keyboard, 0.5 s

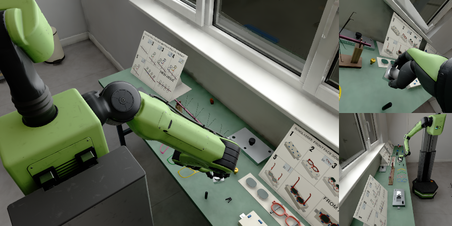R 173 1030 686, 27 96 0, 96 -27 -2, 40, tips 15 19 124, 24 74 125, 6 74 125, -10 43 56. Base. Camera 1151, -2 69 72, 100 3 0

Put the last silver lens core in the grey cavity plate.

> x15 B 105 0 -0.5
